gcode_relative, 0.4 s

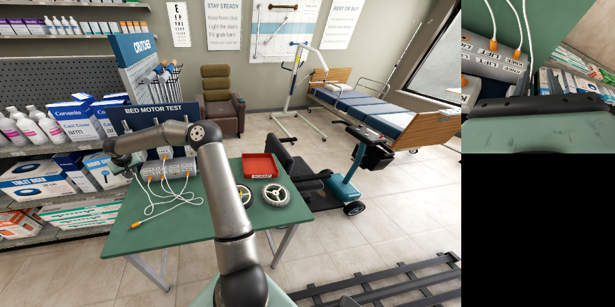R 704 56 168, 41 -1 -91, 2 100 0, 33. Base. Camera -7 89 704, 55 -55 -62, -71 -71 0

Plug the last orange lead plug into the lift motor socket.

G91 G1 X-41.0 Y23.1 Z-27.2 A-0.1 B0.0 C24.1 S33.3
